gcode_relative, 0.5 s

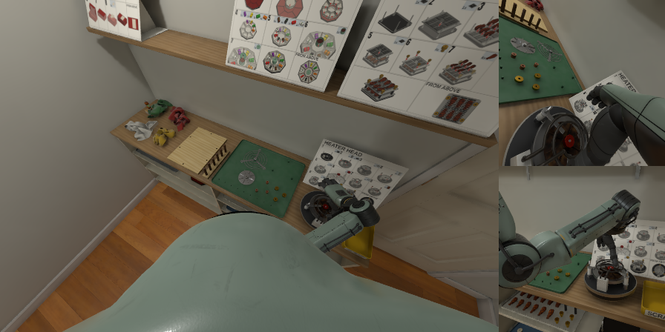R 379 -420 1026, 5 -12 -99, 100 1 5, 115, tips 19 -34 135, 27 145 135, 5 145 137, -16 145 132. Base. Camera 101 -7 1807, 56 -5 -83, -10 -100 0

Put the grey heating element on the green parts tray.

G91 G1 X-0.1 Y0.6 Z-37.1 A0.2 B0.1 C0.0 S115.2
M100 (thumb) 0.1 2.7 3.5
M100 (index) 0.0 -5.3 4.7
M100 (middle) 0.1 -3.0 2.0
M100 (ring) 0.1 -4.7 3.9
